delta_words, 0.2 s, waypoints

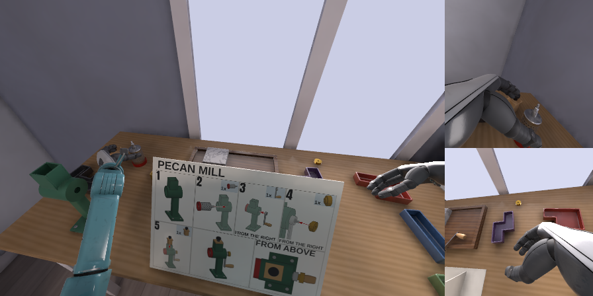R 410 368 281, -75 65 -12, 35 55 76, 36, tips 15 22 124, 21 72 125, 4 73 125. L -367 416 498, 17 42 89, 96 13 -24, 91, tips 15 6 124, 21 -100 125, 4 -101 125. Base. Head 10 39. Camera 538, 0 62 78, 100 0 0

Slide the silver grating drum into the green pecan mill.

R left 31 up 17 away 5 tipnear 7 cw 6 tipleft 4 open 1t500500500i500499501m500500500 L left 12 down 31 away 8 tipaway 5 cw 1 tipright 6 open 1t500501500i500500500m500500500 B500500500
